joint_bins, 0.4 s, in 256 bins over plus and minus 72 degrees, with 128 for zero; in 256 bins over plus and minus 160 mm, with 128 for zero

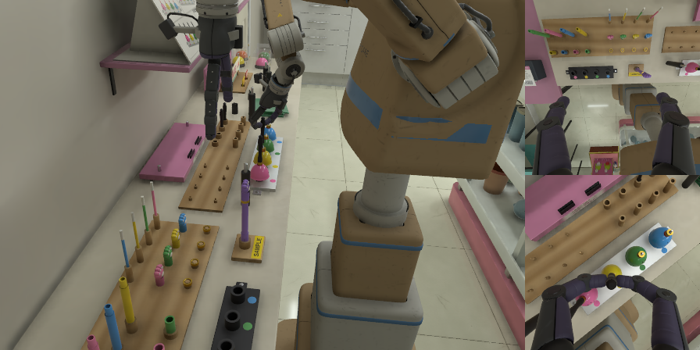R joints 99 18 -133 131 -75 -31 -27, 321 -296 144, 31 -27 -91, -64 -76 0, 8, tips 0 -14 129, 0 11 130. L joints 135 30 -106 111 -83 38 -102, 342 226 408, 0 0 -100, 0 -100 0, 126, tips 0 75 146, 0 -74 147. Torso joints 627. Base. Camera 216 854 677, 7 -85 -52, -99 -10 3

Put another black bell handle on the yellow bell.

125 126 127 127 128 126 130 0 128 128 128 128 128 128 128 128 128 128 128 128 128 255 128 128 128 128 128 128 128 128 128 128
